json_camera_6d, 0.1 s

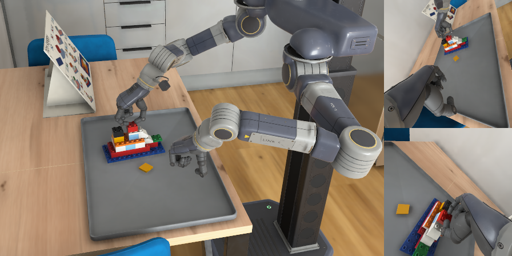R -195 -10 1498, -2 84 54, -93 19 -32, 8, tips 17 30 107, 18 61 109, 6 45 63, -10 43 56, -22 42 51. L -7 113 1240, -3 84 54, 76 37 -54, 26, tips 16 -19 106, 16 -75 107, 7 -43 74, -10 -40 66, -21 -40 59. Base. Camera 907, 2 -84 -54
{"right": {"position": [-0.195, -0.010, 1.498], "rotation": [0.372, 0.509, -0.776, -0.928, 0.185, -0.323], "gripper": 0.008, "thumb": [0.017, 0.030, 0.107], "index": [0.018, 0.061, 0.109], "middle": [0.006, 0.045, 0.063], "ring": [-0.010, 0.043, 0.056], "little": [-0.022, 0.042, 0.051]}, "left": {"position": [-0.007, 0.113, 1.240], "rotation": [0.653, -0.395, 0.646, 0.757, 0.369, -0.540], "gripper": 0.026, "thumb": [0.016, -0.019, 0.106], "index": [0.016, -0.075, 0.107], "middle": [0.007, -0.043, 0.074], "ring": [-0.010, -0.040, 0.066], "little": [-0.021, -0.040, 0.059]}, "base": [0.000, 0.000, 0.000]}

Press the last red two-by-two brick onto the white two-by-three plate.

{"right": {"position": [-0.194, -0.010, 1.499], "rotation": [0.372, 0.510, -0.776, -0.928, 0.186, -0.323], "gripper": 0.000, "thumb": [0.017, 0.038, 0.103], "index": [0.020, 0.050, 0.103], "middle": [0.006, 0.045, 0.063], "ring": [-0.011, 0.043, 0.055], "little": [-0.021, 0.041, 0.051]}, "left": {"position": [-0.008, 0.113, 1.240], "rotation": [0.652, -0.396, 0.647, 0.758, 0.367, -0.540], "gripper": 0.025, "thumb": [0.016, -0.019, 0.107], "index": [0.016, -0.075, 0.107], "middle": [0.007, -0.044, 0.073], "ring": [-0.010, -0.041, 0.066], "little": [-0.022, -0.040, 0.060]}, "base": [0.000, 0.000, 0.000]}
